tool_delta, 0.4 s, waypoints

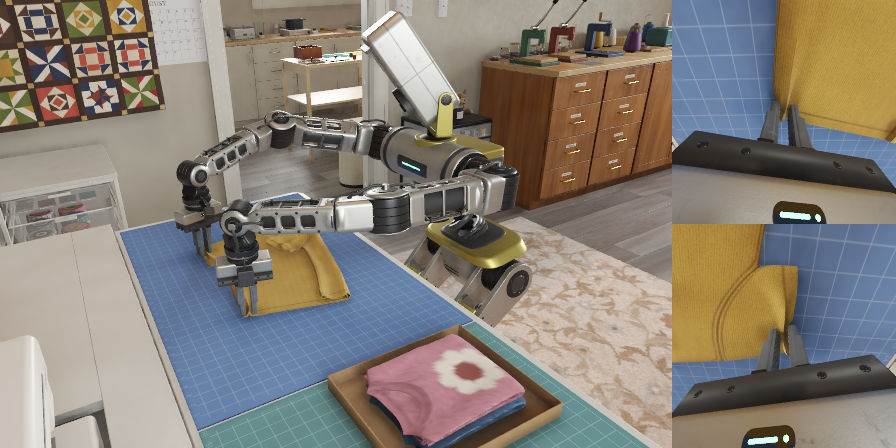R -365 617 1209, 0 100 0, -69 0 -72, 14. L -207 617 931, -1 100 0, 97 1 25, 13. Base. Camera 1395, -1 42 91, 100 3 0

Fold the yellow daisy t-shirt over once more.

R499492503502500501493 L500506502498500500494 B500500500
